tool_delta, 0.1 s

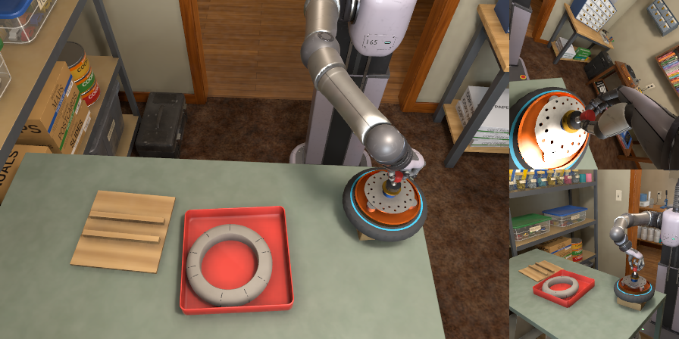R 327 785 544, 0 100 0, 93 0 37, 14, tips 12 25 104, 20 52 105, 5 51 105, -9 36 47. Base. Camera 984, 0 81 58, 100 0 0

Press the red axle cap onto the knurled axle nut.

R502500502500500500486t502517494i498491497m500492496r500500500 B500500500
